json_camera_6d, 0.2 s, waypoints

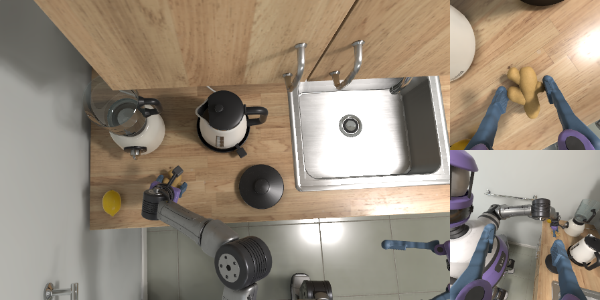R 314 229 676, -89 30 35, -15 -91 38, 100. L -172 109 1204, 7 -17 98, 95 31 -2, 64. Camera 1247, 1 -17 -99
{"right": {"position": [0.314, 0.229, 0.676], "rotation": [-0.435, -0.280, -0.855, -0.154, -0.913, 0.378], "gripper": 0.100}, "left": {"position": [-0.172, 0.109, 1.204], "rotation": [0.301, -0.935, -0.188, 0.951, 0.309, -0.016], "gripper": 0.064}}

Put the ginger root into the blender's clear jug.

{"right": {"position": [0.315, 0.230, 0.676], "rotation": [-0.435, -0.280, -0.856, -0.154, -0.913, 0.377], "gripper": 0.100}, "left": {"position": [-0.196, 0.080, 1.069], "rotation": [0.270, -0.921, -0.281, 0.959, 0.284, -0.012], "gripper": 0.054}}
